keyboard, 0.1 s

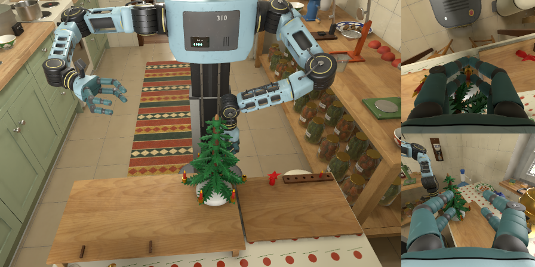R -263 469 670, 88 21 -42, -43 0 -90, 50, tips 19 -33 131, 19 33 131, -19 33 131, -19 -33 131. L 86 784 760, 0 100 2, 98 0 -19, 0, tips 19 7 130, 19 -6 131, -19 -11 131, -19 11 131. Base. Camera 948, -2 67 74, 100 2 0

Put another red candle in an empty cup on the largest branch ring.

L> f1 thumb 0 1 0
